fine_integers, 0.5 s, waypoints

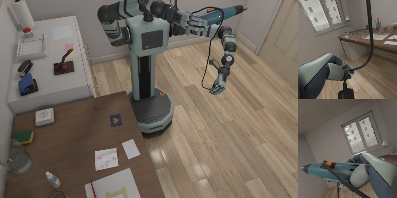R 592 49 618, 36 91 -21, 92 -31 22, 38, tips 4 9 103, 19 59 105, 9 58 106, -9 57 102. L 579 201 160, -1 -56 -83, -98 17 -11, 0, tips 11 -47 99, 17 -36 103, 4 -31 99, -10 -38 103. Camera 1254 -400 1025, -64 21 -74, 32 95 0
59215,4896,61825,-15712,-13558,-14821,3757,369,871,10307,1907,5937,10525,905,5839,10596,-865,5714,10182,57934,20113,15974,16956,-20938,6314,0,1132,-4701,9885,1748,-3634,10289,439,-3114,9902,-1049,-3815,10256

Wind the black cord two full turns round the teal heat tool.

71807,3441,54336,-18321,-13090,-16153,2232,2309,7280,6182,1654,2390,8724,380,3460,9493,-1010,4960,9956,47425,22432,19961,16177,-22857,6718,0,2254,-8305,6039,1357,-809,8038,514,-2510,9490,-1046,-3800,10248
